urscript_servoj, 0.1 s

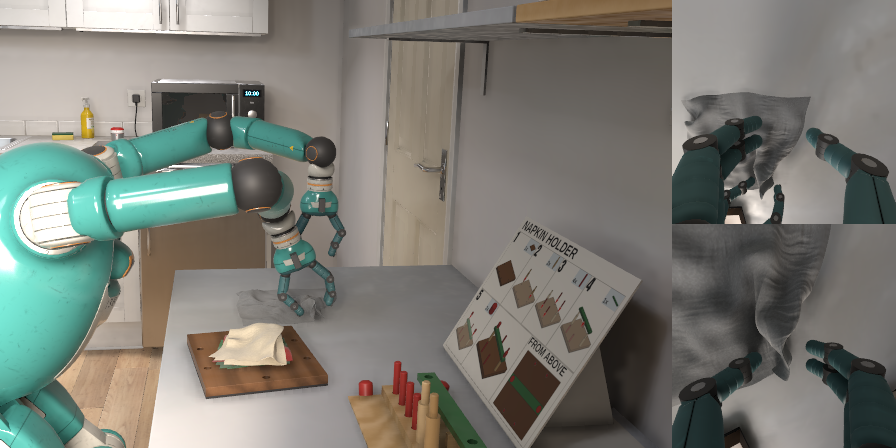R joints 127 41 -96 101 75 -70 92, 558 -3 31, 38 0 -92, 92 0 38, 48, tips 0 -33 145, 12 32 147, -12 32 147. L joints 128 58 -94 81 -73 84 48, 595 169 104, 0 1 -100, 100 0 0, 48, tips 0 33 146, 12 -32 147, -12 -32 147. Torso joints 357. Base. Camera 305 -1546 559, 19 96 -22, 98 -18 3
servoj([2.2099, 0.7238, -1.6784, 1.7571, 1.3151, -1.2191, 1.6035]) # right
rq_move(158) # right
set_thumb([0.000, -0.033, 0.145]) # right
set_index([0.012, 0.032, 0.147]) # right
set_middle([-0.012, 0.032, 0.147]) # right
servoj([2.2362, 1.0196, -1.6345, 1.4139, -1.2722, 1.4581, 0.8372]) # left
rq_move(158) # left
set_thumb([0.000, 0.033, 0.146]) # left
set_index([0.012, -0.032, 0.147]) # left
set_middle([-0.012, -0.032, 0.147]) # left
set_torso([0.357])
set_base([0.000, 0.000, 0.0000])

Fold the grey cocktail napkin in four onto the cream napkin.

servoj([2.2037, 0.7166, -1.6606, 1.7006, 1.3910, -1.2303, 1.5252]) # right
rq_move(156) # right
set_middle([-0.012, 0.031, 0.147]) # right
set_thumb([0.000, 0.034, 0.146]) # left
set_middle([-0.012, -0.033, 0.147]) # left
